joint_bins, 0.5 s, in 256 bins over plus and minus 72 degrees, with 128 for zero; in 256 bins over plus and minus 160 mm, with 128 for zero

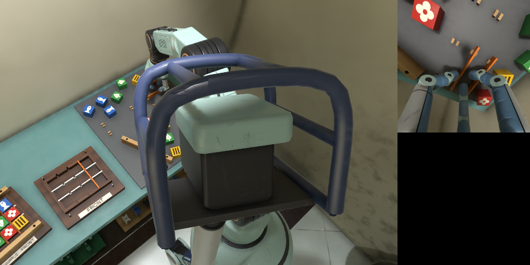R joints 13 42 81 2 50 -16, 560 -136 54, 0 0 -100, 100 2 0, 22, tips 0 -19 146, 17 10 146, -16 9 147. Torso joints 285. Base. Camera -106 386 1132, 32 -41 -85, -64 -76 12

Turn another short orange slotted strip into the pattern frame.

128 132 129 128 124 128 41 128 128 128 128 128 128 128 128 128 128 128 128 128
